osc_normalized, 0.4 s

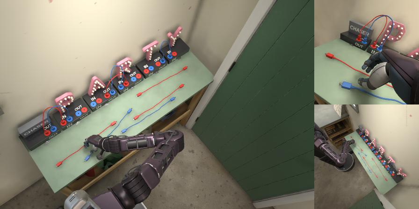R 388 -131 925, 4 42 -91, 99 8 8, 21, tips 13 22 104, 20 56 105, 5 56 105, -8 34 56, -18 33 50. Base. Camera -17 -51 2285, 26 -34 -90, -62 -78 11

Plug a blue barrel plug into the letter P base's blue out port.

[-0.063, 0.005, -0.064, -0.103, -0.009, 0.203, 0.46, 0.000, 0.000, 0.000, 0.000, 0.000, 0.000, 0.000, 0.000, 0.000, 0.000, 0.000, 0.000, 0.000, 0.000, 0.000, 0.000, 0.000, 0.000]
